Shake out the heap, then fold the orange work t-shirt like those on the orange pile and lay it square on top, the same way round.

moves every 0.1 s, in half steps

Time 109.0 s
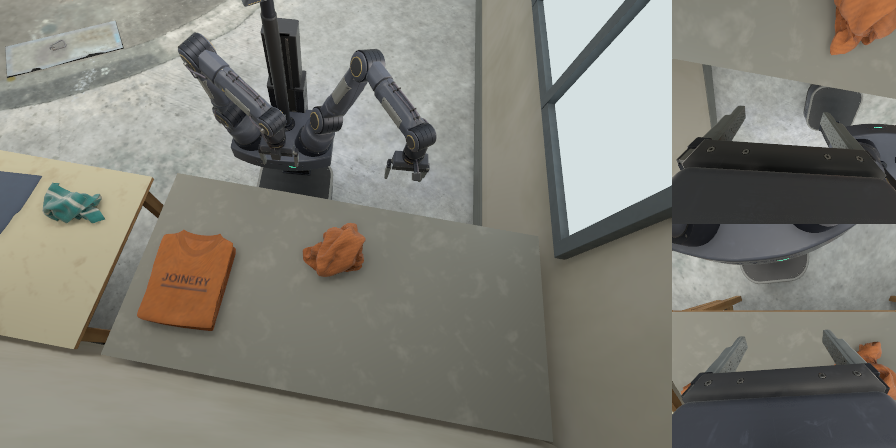C568 R452768420500600500600500492110e394689468 L565754399500600500400500508110e527694467

R498498503 L498498503
R487494495
R470488480497500501500
R446480461496502500500
R430474449494502499500
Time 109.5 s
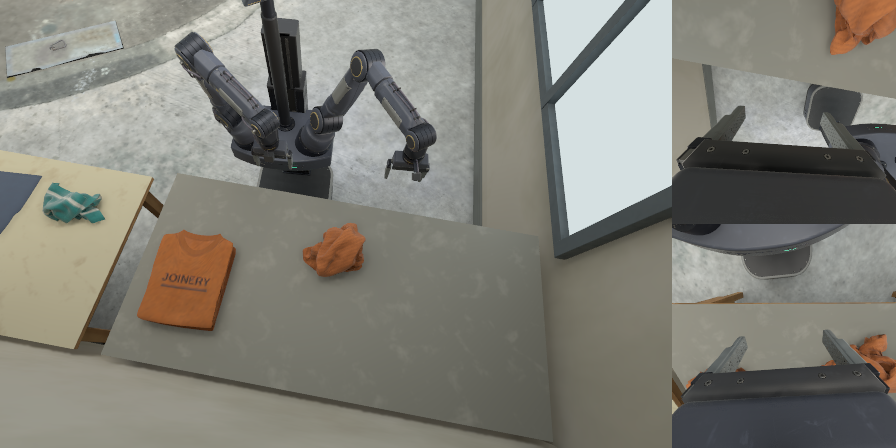C568 R445765414500600498600500491110e391689468 L565754399500600500400500508110e527694467

R419470440493502500500
R417470439492502502500
R414468437 L499498502
R416468438495502501500
R416468438493502500500
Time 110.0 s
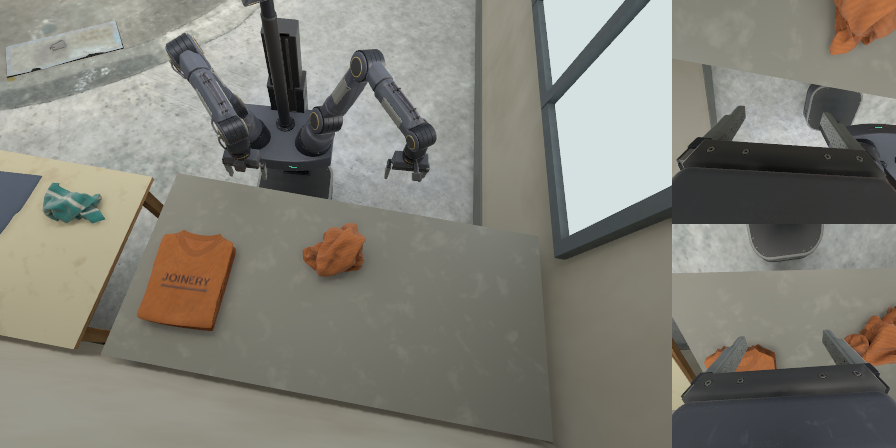C568 R424757397499600493599500490110e384690468 L565754399500600500400500508110e527694467

R419470440492502502500
R416470441492504502500
R417470439493504500500
R416468438493502500500
R416468438495502501500
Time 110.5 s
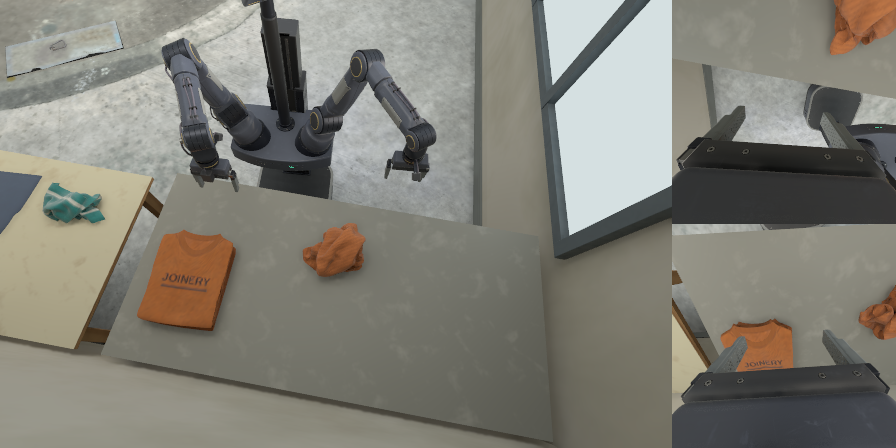C568 R403749381499599487599500488110e381691465 L565754399500600500400500508110e527694467

R419470440493502503500
R419470440492502502500
R419470440493502500500
R417468439493502500500
R428474446493502500500
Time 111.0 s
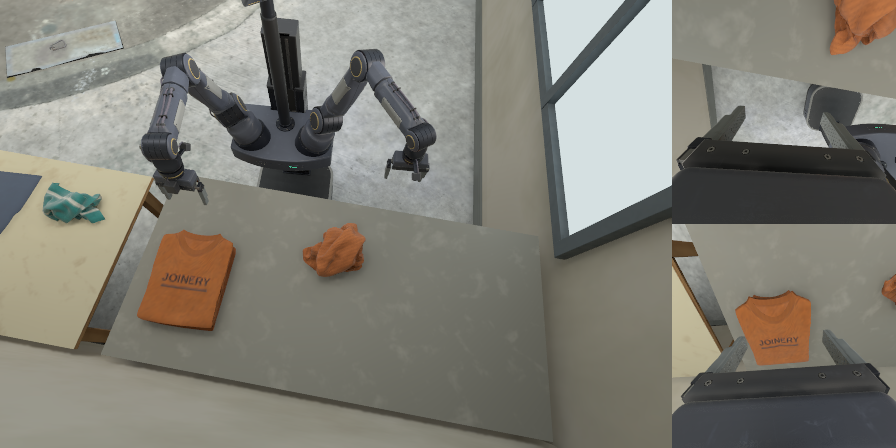C568 R382742365497598481599500486110e381695454 L565754399500600500400500508110e527694467

R448480462495502501500
R468488479
hold
R496498500
hold
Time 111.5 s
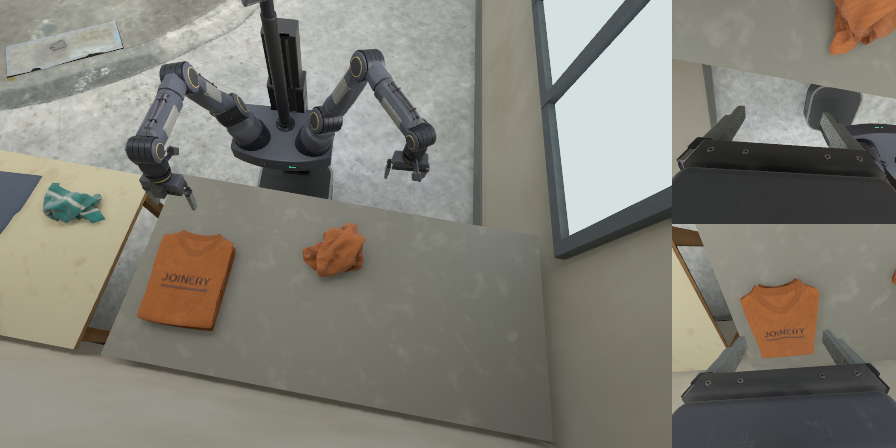C568 R377740360497598480599500485110e380697449 L565754399500600500400500508110e527694468

hold
B501503500
B502510499
B504520498
B506531496
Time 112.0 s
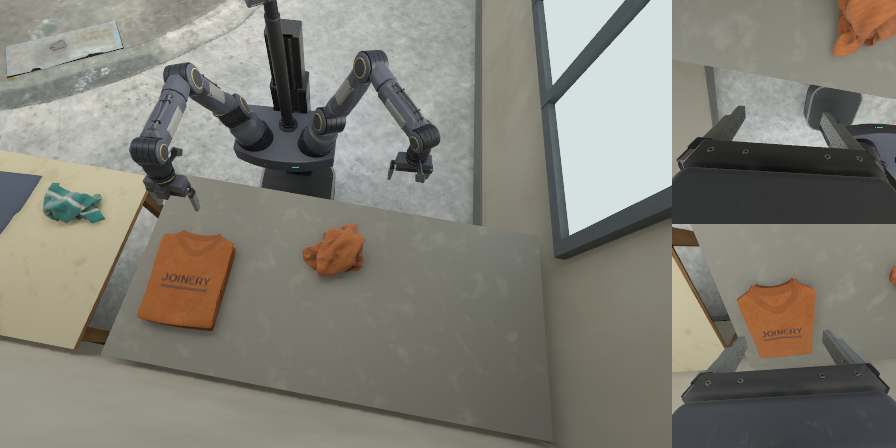C568 R381740359497598480599500485110e384697448 L569754397500600500400500508110e531694466

B508541495
B509550494
B511557494
B512562494
B513567493
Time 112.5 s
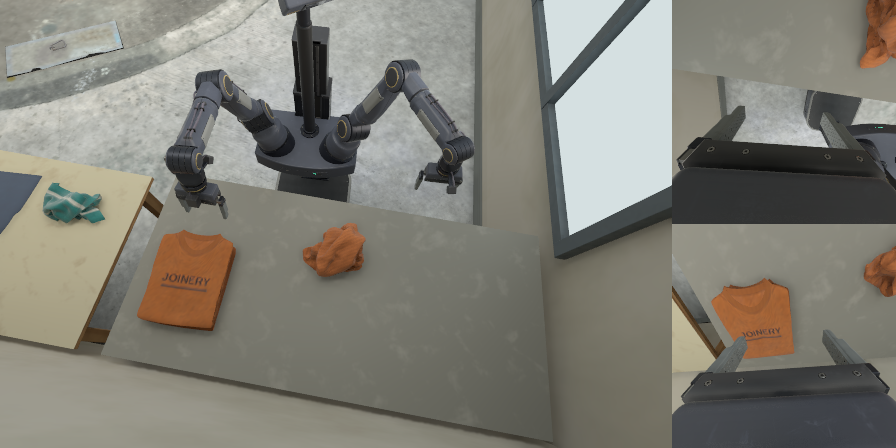C568 R405740353496598480598500483110e408697442 L594754386500600500401500510110e555694457

B514570492
B514571492
B513569493
B513566493
B512562493
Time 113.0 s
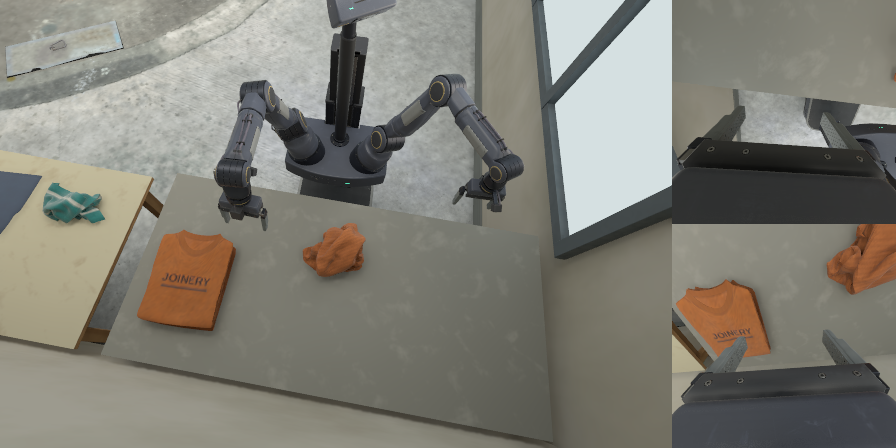C568 R437740344496598480598500480110e442697433 L627754372500600500401500513110e589694444

B511557494
B509550495
B508543495
B506533496
B505522498
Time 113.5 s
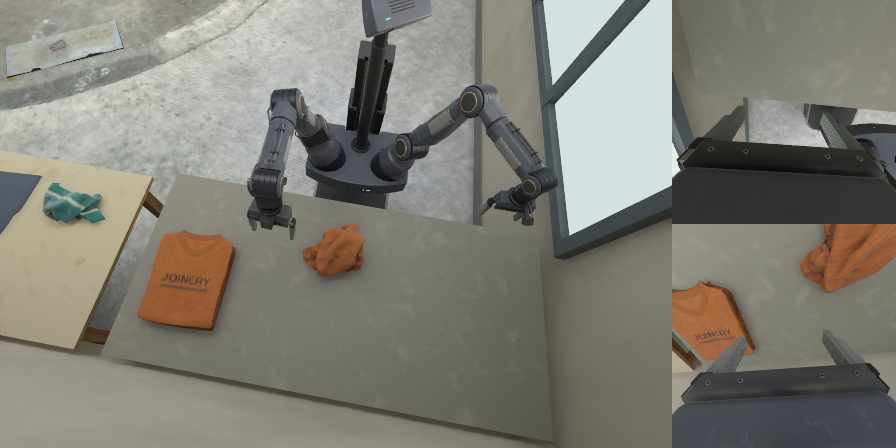C568 R456740338495598480598500478110e465697427 L647754363500600500401500515110e612694435

B503511499
hold
hold
R500498504
hold
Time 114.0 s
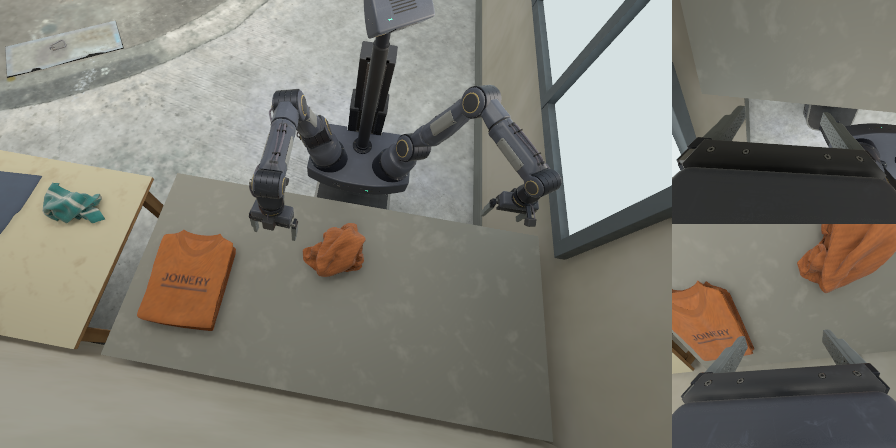C568 R457740337495598480598500478110e467697426 L647754362500600500401500515110e615694434

hold
hold
hold
R508520507503498499460
R519542511505496499500
R529566517508494498500
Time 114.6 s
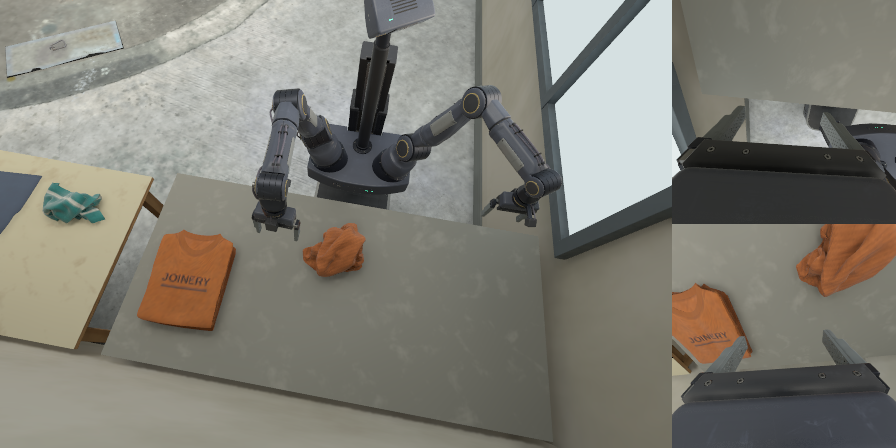C568 R459744338496598482598500479110e467697426 L648754362500600500401500515110e615694434

R534582520510494499500
R536592521510492499500
R539592521511492497500
R539588521511492497500
R538590522511492497500
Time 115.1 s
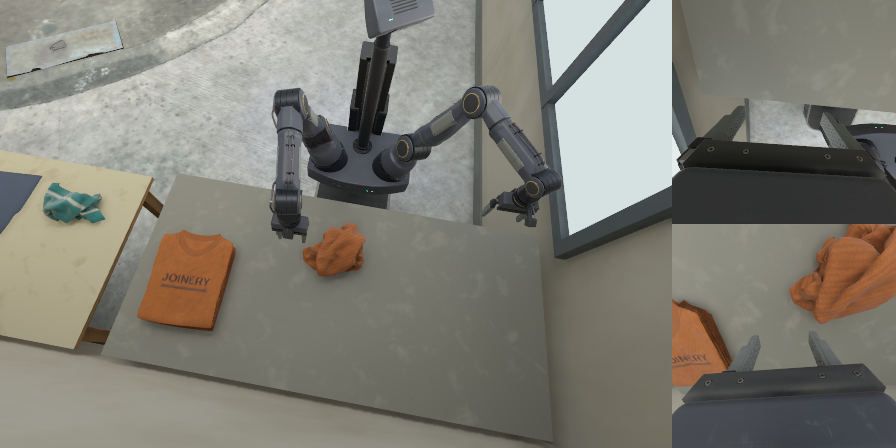C568 R469766343498600491599501486070e468697426 L648754362500600500401500515110e615694433

R538590522511492497500
R536586521511494497500
R529570517508494498500
R521546512505496499500
R509522508
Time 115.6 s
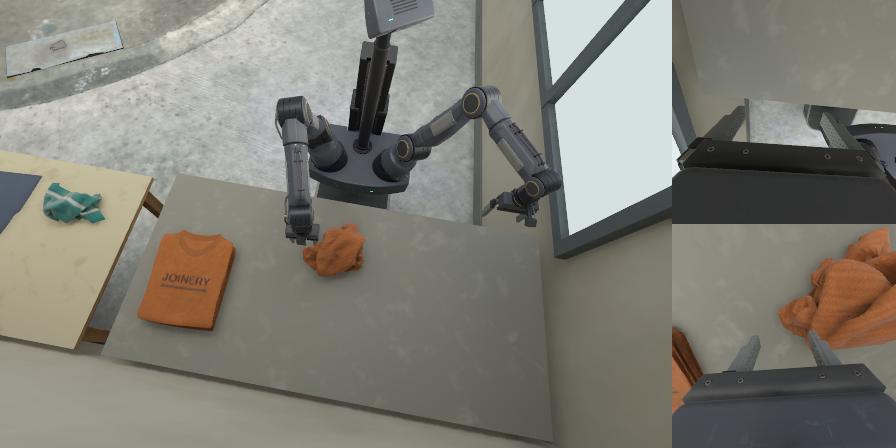C568 R477786347500600499600500492070e470699420 L648754362500600500401500515110e615694433

hold
R498500503
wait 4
R498498503
hold
hold
R499498502
hold
R500498500500496500480
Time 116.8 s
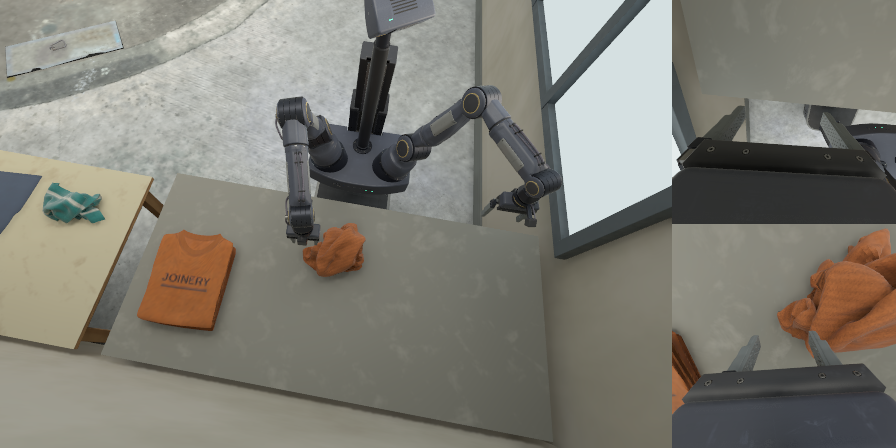C568 R477787348500600500600500492070e470699420 L648754362500600500401500515110e615694434

R502500501500488500500
R504500500500480500500
R507502500500472500500
R508504498500468500500
R508506498500466500500
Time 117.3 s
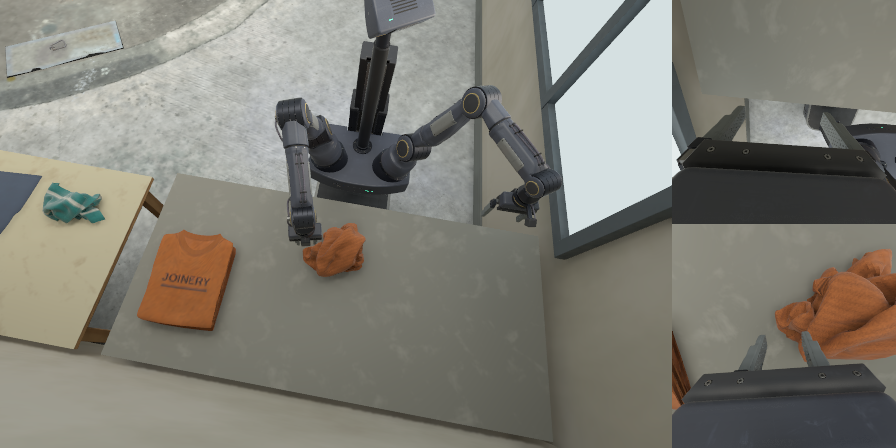C568 R479788347500600500599500511050e469700419 L648754362500600500401500515110e615694434

R507506497500468500500
R507508497500466500500
R507510497500466500500
R508514498500466500500
R507514500500468500500
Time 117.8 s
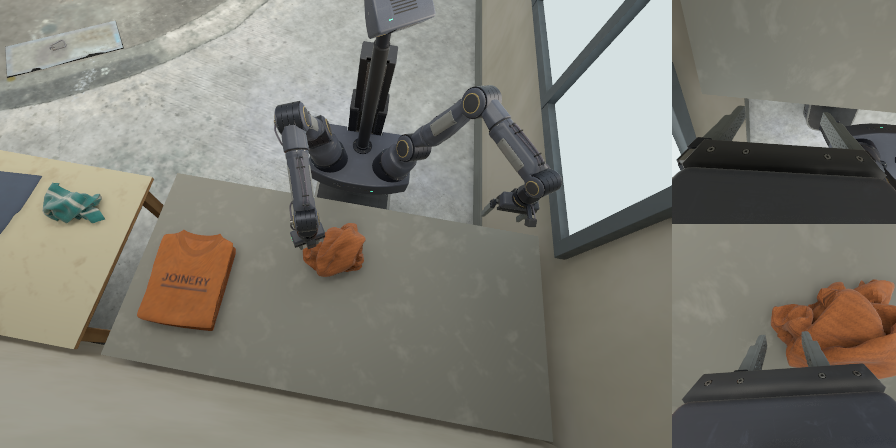C568 R481790346500600500592500540050e469702417 L648754362500600500401500515110e615694434

R507516500500466500500
R507518497498466499500
R505520499498468499500
R507522500500468500500
R507524500500468500500
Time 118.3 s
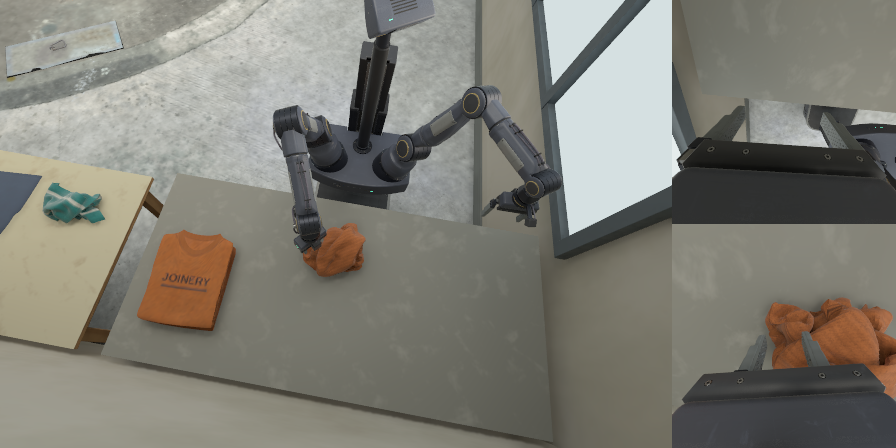C568 R483795345500600500576500565050e468704414 L648754362500600500401500515110e615694434

R507534497500468500500
R504548498500466500500
R505552499500470500500
R504544500500478500500
R502528501500486500500
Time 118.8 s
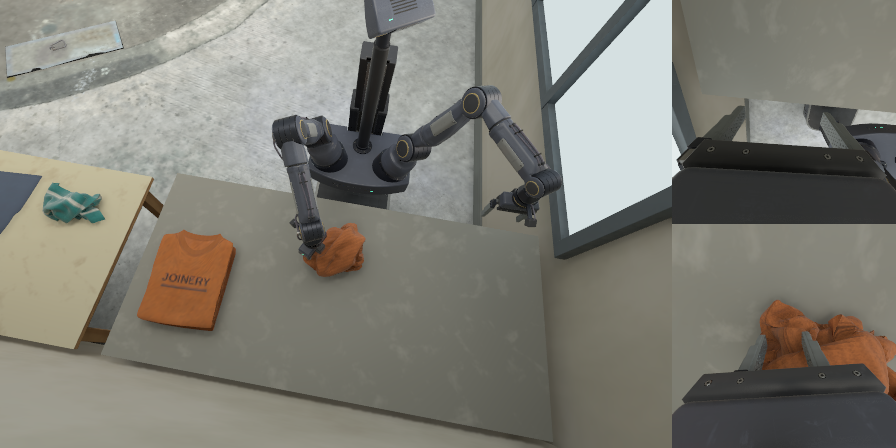C568 R485807344500600501556500583050e467708409 L648754362500600500401500515110e615694434

R499510502
hold
hold
hold
R499502502
R499506502
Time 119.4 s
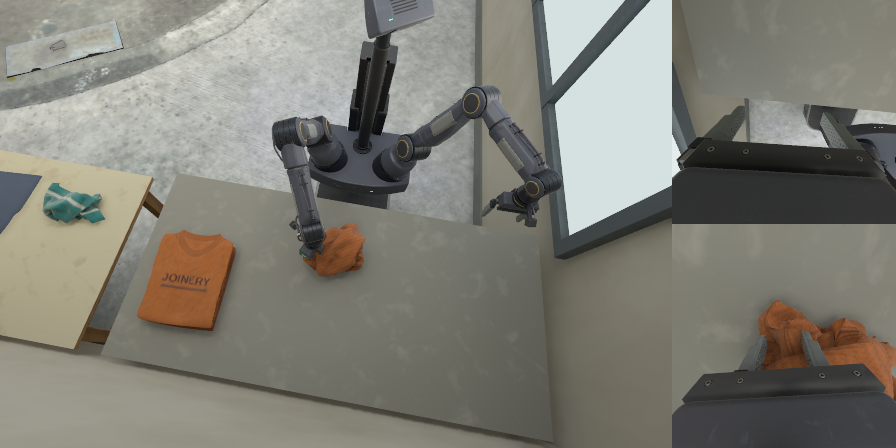C568 R485808344500600500554500584050e467709408 L648754362500600500401500515110e615694434

R499510502
R499512502
R498512503
R498510503
R499510502
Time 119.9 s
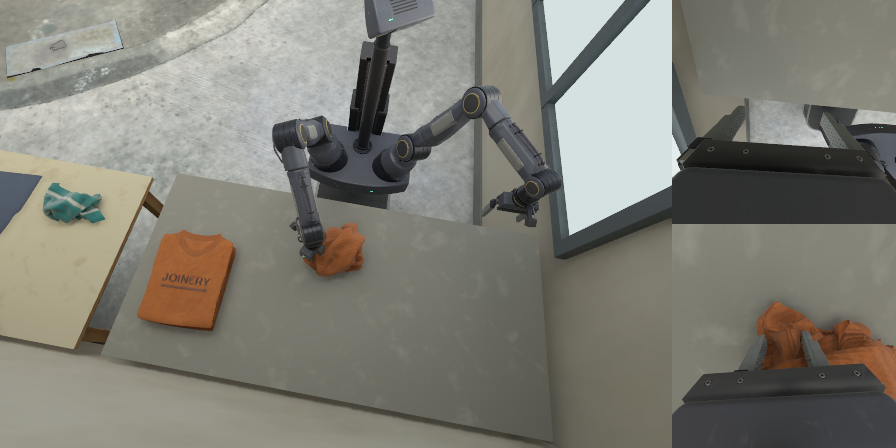C568 R485811344500600500554500584050e467710407 L648754362500600500401500515110e615694434

R499510502
R499512502
R499512502
R499512502
R498508503
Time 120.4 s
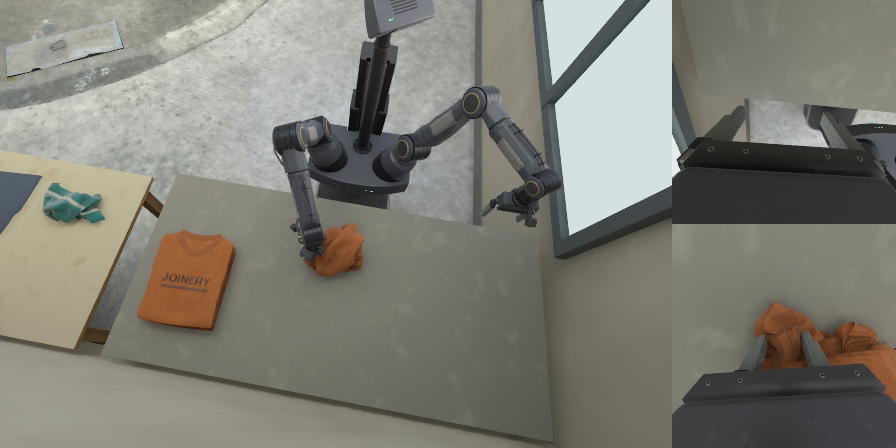C568 R485815344500600500554500584050e467711405 L648754362500600500401500515110e615694434

hold
R499500502
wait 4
R499498502498500499460
R499498502498500499460
R499500502500500500460
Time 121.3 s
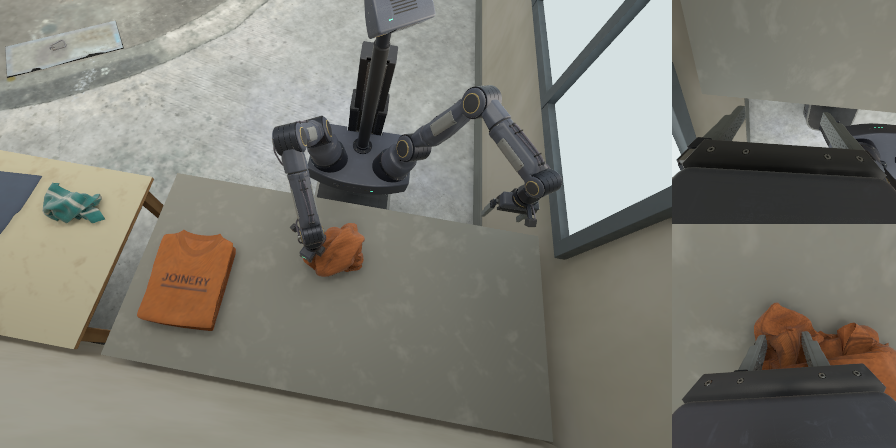C568 R485815344500600500554500584050e467711406 L648754362500600500401500515110e615694434

R499500502
hold
R499498502500500500490
R499498502500500500490
R499498502500500500490
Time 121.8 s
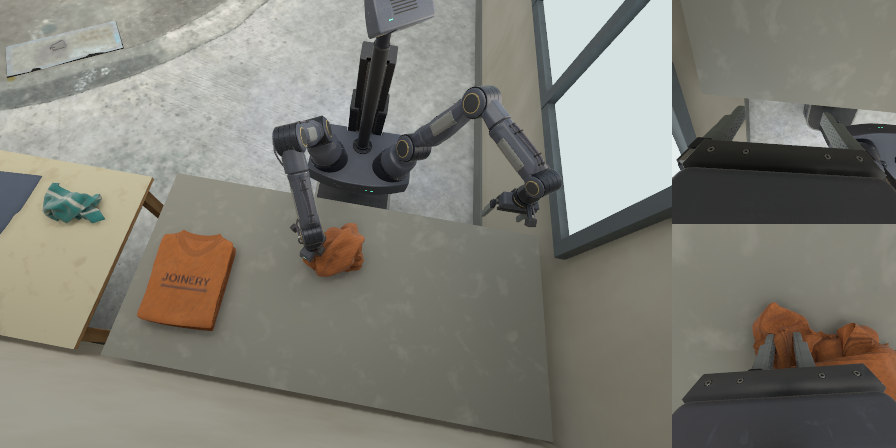C568 R485815344500600500554500584026e467711405 L648754362500600500401500515110e615694434

R499500502500500500490
R499500502498500499490
R499500502498500499494
R498498503500500500492
R499498502500500500492
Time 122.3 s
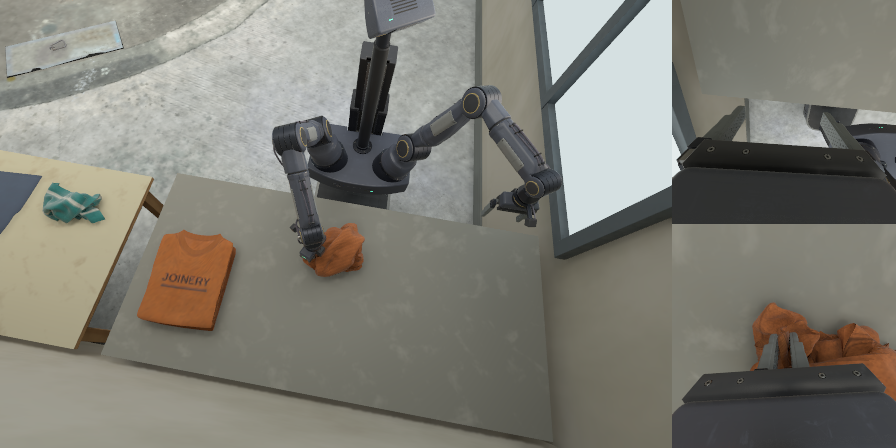C568 R485815344500600500554500584016e467711405 L648754362500600500401500515110e615694434

R499498502500500500492
R499500502500500500495
hold
hold
R499498502
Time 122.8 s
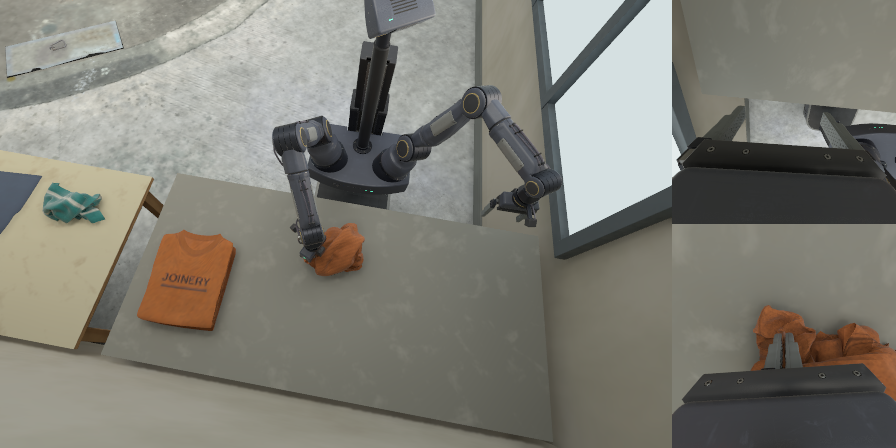C568 R485815344500600500554500584004e467711405 L648754362500600500401500515110e615694434

hold
hold
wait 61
R502476501498502496500 L497500498497504501500
R505450499496504495500 L494502494496508502500
R508420498495506492500 L489504491495512501500
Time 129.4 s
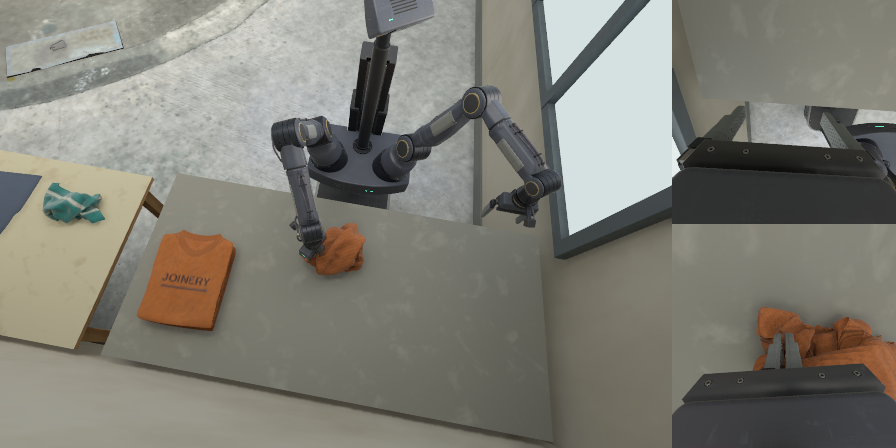C568 R486809344502600498556500583004e466709408 L647755361499600499402499519110e615694434

R514402496493508491500 L488506488492516502500
R514392496492510490500 L484506488492518502500
R515390495492512490500 L487506487492518502500
R514394496493510489500 L484506488492518502500
R516392496493510489500 L484508488491518504500
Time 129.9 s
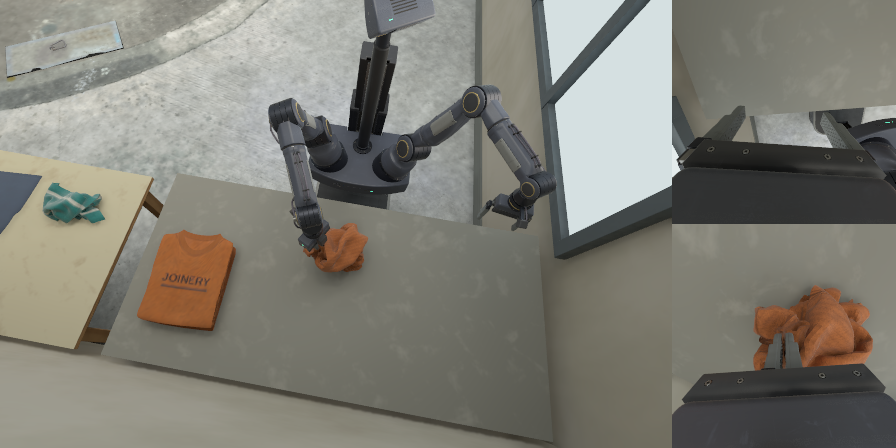C568 R489782342510599491562500578004e464701419 L644757357496600492406499534110e615694434

R515394498492510490500 L485508491491518504500
R516390496492510490500 L486508489491518504500
R518394497492510490500 L485506491492518502500
R518396497491510488500 L482506492492518502500
R519392495485510486500 L481506493490518506500
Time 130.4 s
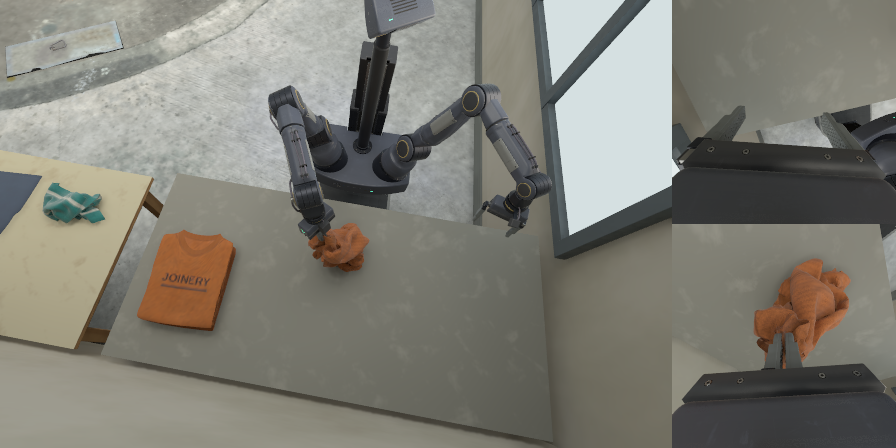C568 R494754341518597482569500572004e464697427 L640759354492599485413500549110e615694435

R519392495480510483500 L480508495489518510500
R522390494476508481500 L480508495490520513500
R522392494475508480500 L480508495490520513500
R523392493473508479500 L480508495490520513500
R523388493473508479500 L477508496489520514500
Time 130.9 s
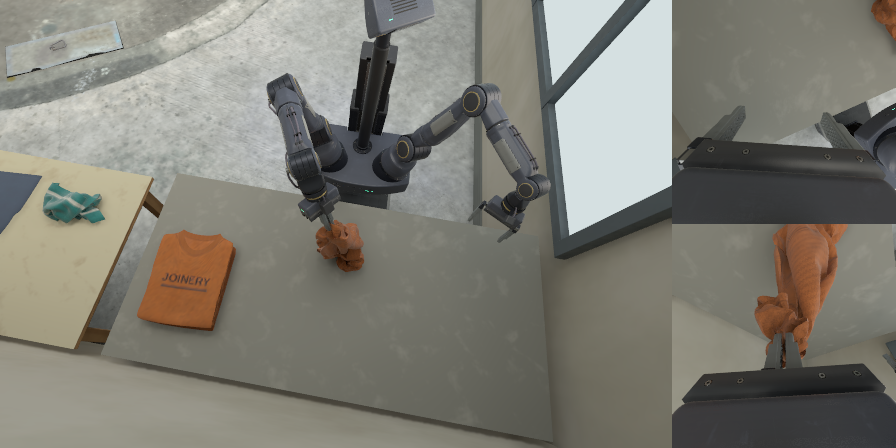C568 R500726339532586460575503566004e463694436 L635762353478595479423496564110e615694435

R520390493472508481500 L477508496489520514500
R522392494472508481500 L477508496489520514500
R524390495473508479500 L476506497488520512500
R525386494473508479500 L476506497488522512500
R523388493473508479500 L478508498490520513500
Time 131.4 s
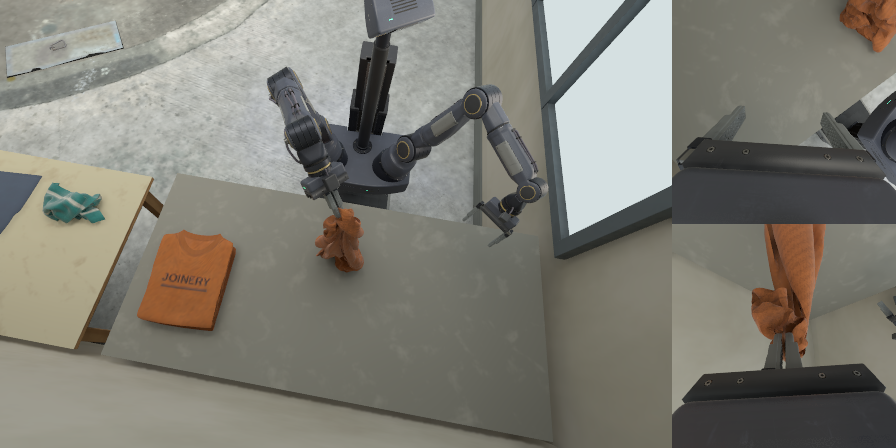C568 R506698337542568440580505560004e463693440 L629764351463590476437494577110e616695434

R525386494470508480500 L476510497489520514500
R524386495470508480500 L475508499489522514500
R525386496473508479500 L474508501489522514500
R525386496473508479500 L474508501489520514500
R526388495472508481500 L474508501490520513500
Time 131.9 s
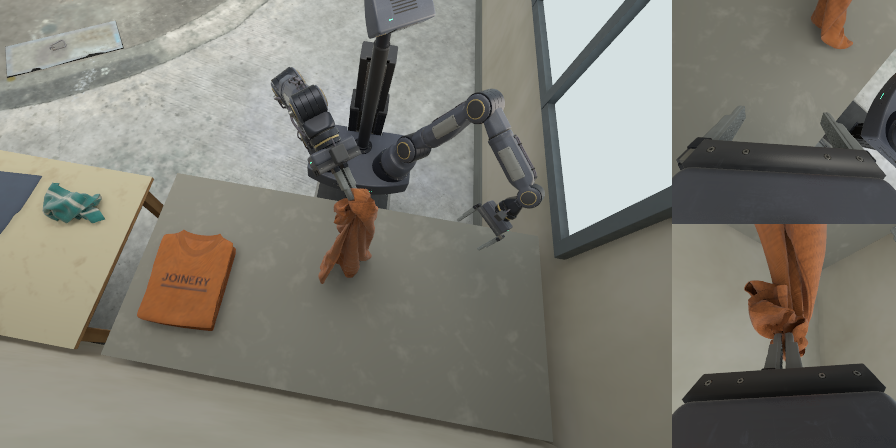C568 R513669335547543423584504554004e466692439 L622767350447582476453495588110e618696431

R524388495470508480500 L475508504490520513500
R524388495471508478500 L475508504490520513500
R525384496471508478500 L472508504489520514500
R526390499472508481500 L473508503490520513500
R521412501477506484500 L479506504491516511500
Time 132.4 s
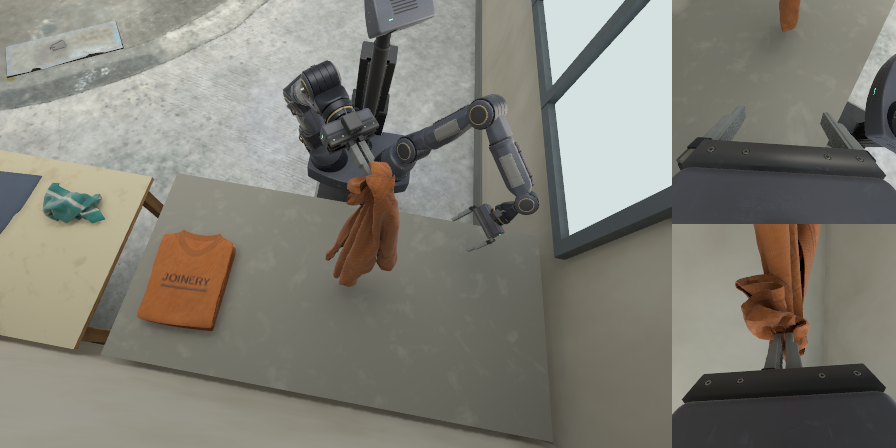C568 R520641334547515413588501547004e476693433 L616769350434573480470499595110e620698427

R513438501484504488500 L484504504493512508500
R503464502
hold
hold
R496500502498502499500
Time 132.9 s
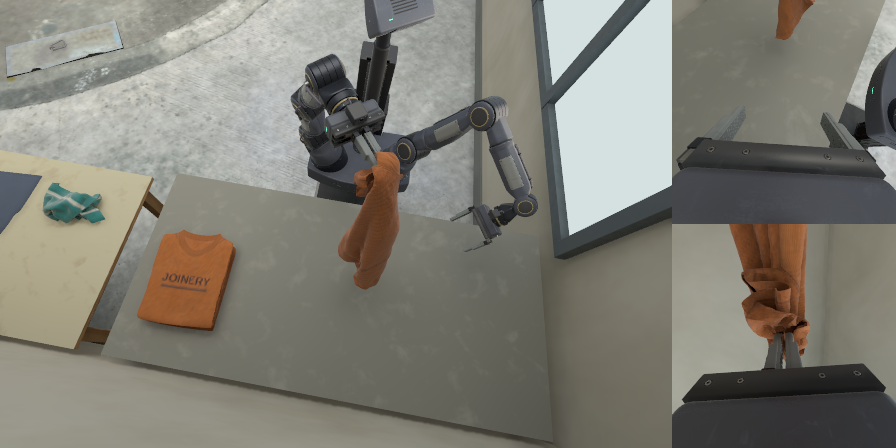C568 R521635334546509412588500547004e482694429 L615770351432571481473500596110e621699426

hold
hold
hold
hold
R497496505 L498498503
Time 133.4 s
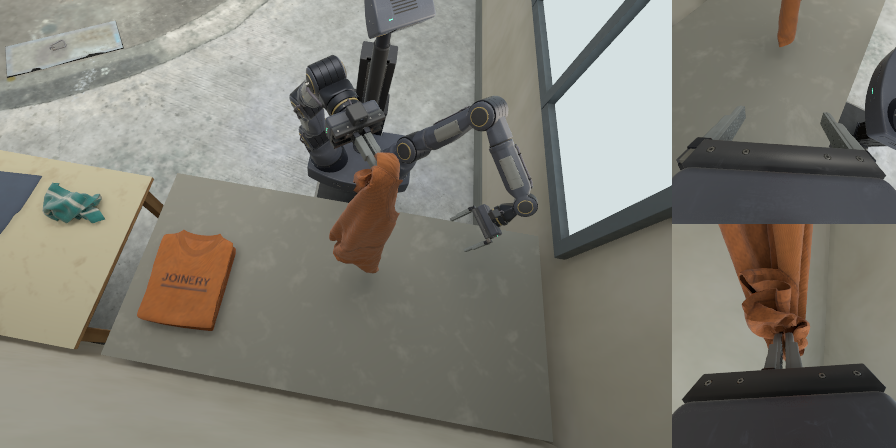C568 R521636334546509412589500546004e481694430 L615770351432571481473500596110e621699426

L497496505
hold
R496498502
hold
hold
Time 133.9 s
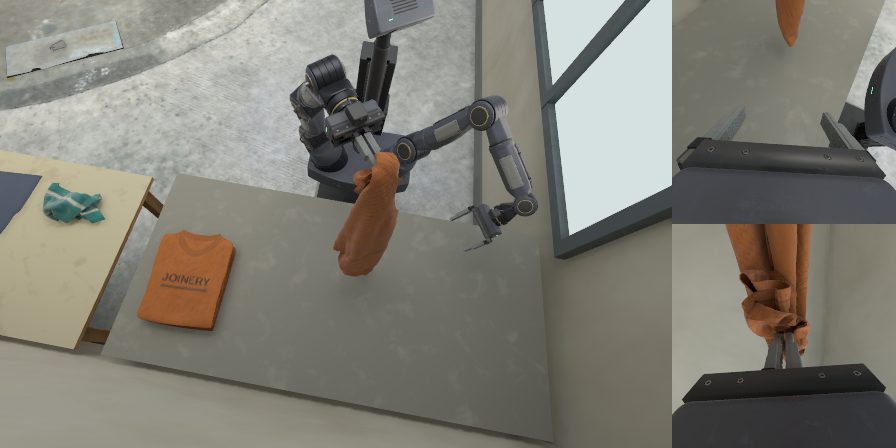C568 R521635334546509412589500546004e481694429 L614770351432571481473500596110e621698427

hold
hold
R498494503e505498499 L499496502
R498484503e507490497 L499486502e502490497
R498472503e504476498 L499472502e501476498
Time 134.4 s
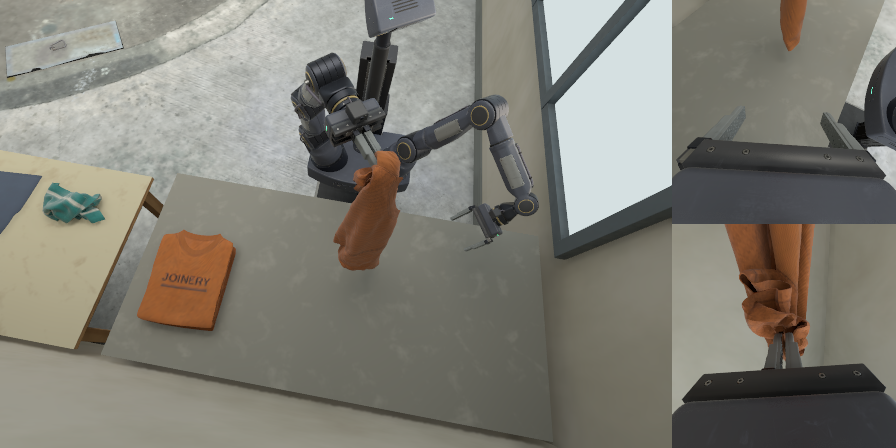C568 R521633334546509412589500546004e482693429 L615768351432571481473500596110e621698427

R498458503e507466492 L498460503e501464498
R498448503e524468475 L498450503e500458500
R498446503e540476461 L498446503e500456500
R499450502e528472472 L499450502e500458500
R498454503e510462492 L497456501e501458498
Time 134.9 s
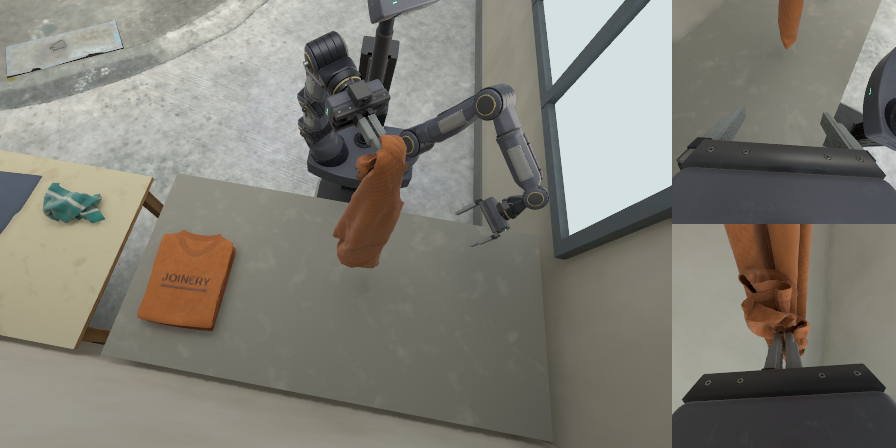C568 R522621334546509412589500546004e488685424 L615756351432571481473500596110e620687427

R495454504e500458500 L496456502500500500500e502458497
R495454504e501458498 L498456503e501458498
R496454502e501456498 L499454502e501458498
R499456502e500456500 L499456502e501458498
R498456503e497456501 L498456503e501458498
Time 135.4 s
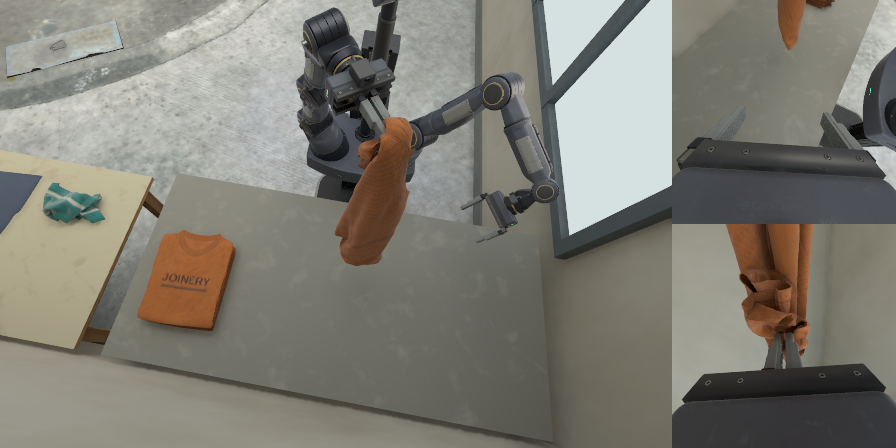C568 R521610334546509412589500546004e488674424 L614745351432571481473500596110e621676427

R498454503e501458498 L498456503e501458498
R495456504e497456501 L498456503e501458498
R498458503e496456502 L499458502e502460497
R498458503e491454507 L499458502e502460497
R498464503e473446526 L498466503e502460497
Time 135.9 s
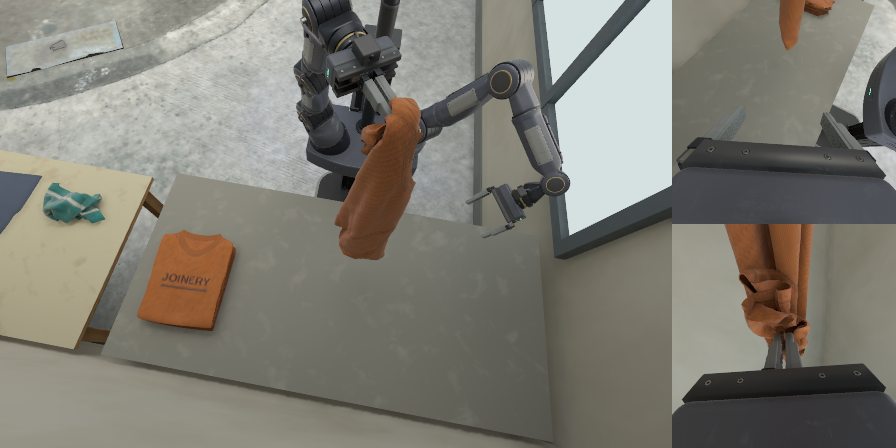C568 R522600333546509412589500546004e487663424 L615734351432571481474500596110e621665427

R495474504e461448538 L498476503e503466495
Re474470524
hold
hold
hold
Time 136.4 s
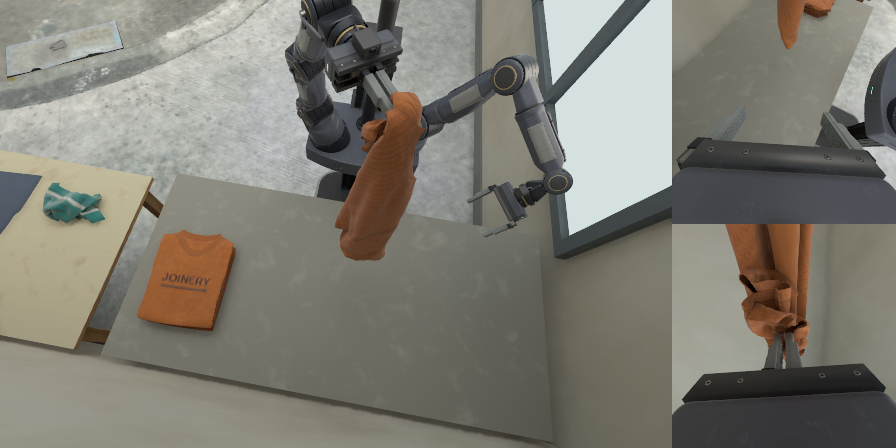C568 R521598333546509412589500546004e482656429 L615733351432571481473500596110e621661426

hold
hold
hold
hold
hold
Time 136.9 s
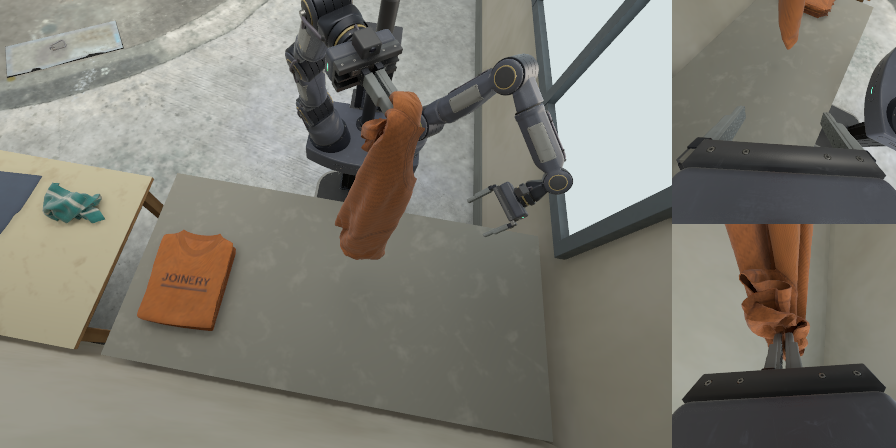C568 R521598334546509412589500546004e482656429 L615732351432571481473500596110e621661427

hold
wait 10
L479508497499502506470
L457518491497504512500
L435530485497504521500
L421534481495506527500
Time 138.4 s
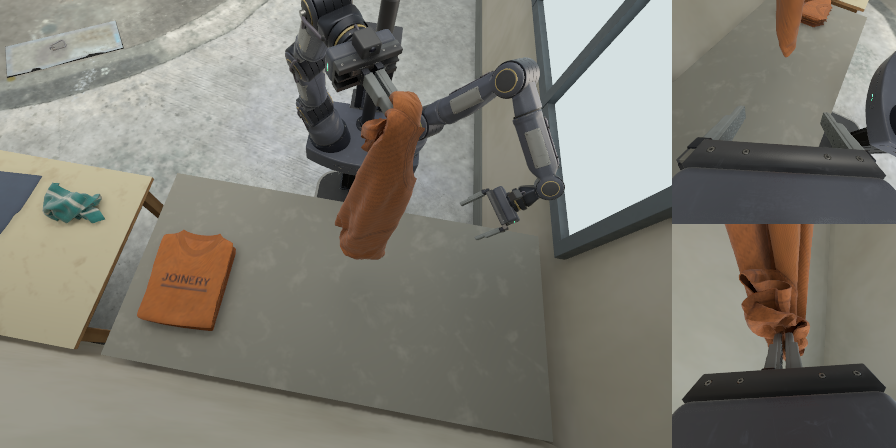C568 R521598334546509412589500546004e482656429 L607736349426565482475499597106e622663424

L413540479493506531500
L413540479494506529500
L414538480494506529500
L412538480494506529500
L414538480494506529500
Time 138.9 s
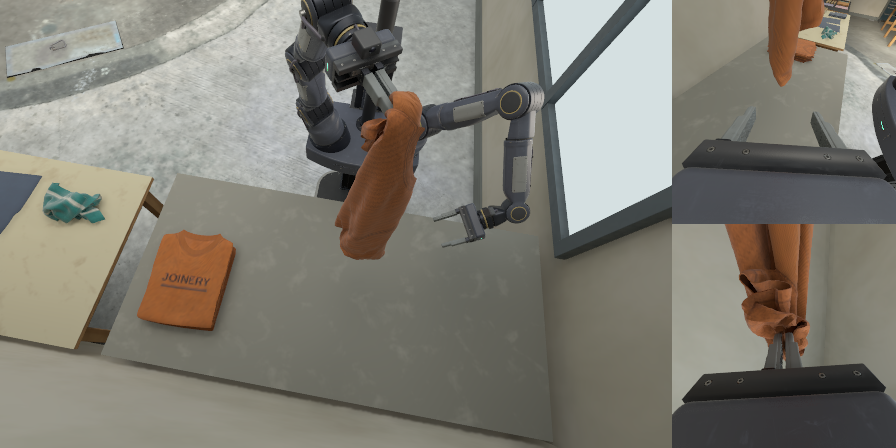C568 R521598334546509412589500546004e482656429 L585747342411542484482498598080e628671411

L414538480494506529500
L416540478493506528500
L421536481493504528500
L435530485496504523500
L455520490497502517500
